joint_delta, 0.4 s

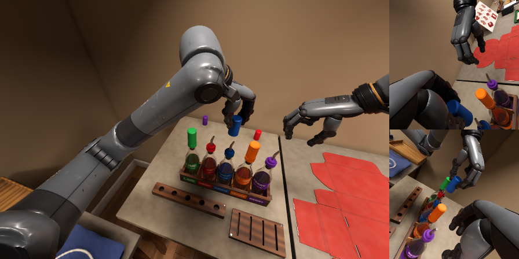R joints 87 109 -71 126 134 -57 -32, 466 -240 313, 2 5 -100, 44 90 6, 37, tips 16 20 124, 26 73 125, 6 74 125, -13 40 66. L joints 60 26 -32 122 58 -97 30, 483 -62 337, 3 -5 -100, -62 78 -6, 22, tips 17 -25 123, 25 -65 125, 6 -63 124, -14 -43 56. Torso joints 689. Base. Head 8 41. Camera 133 10 602, 75 10 -66, 13 -99 0

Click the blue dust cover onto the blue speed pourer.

R500501500501501500499501t500500500i500500500m500500500r500500500 L484500484513483509509485t502480495i499512497m500509497r500500500 B500500500 E501500
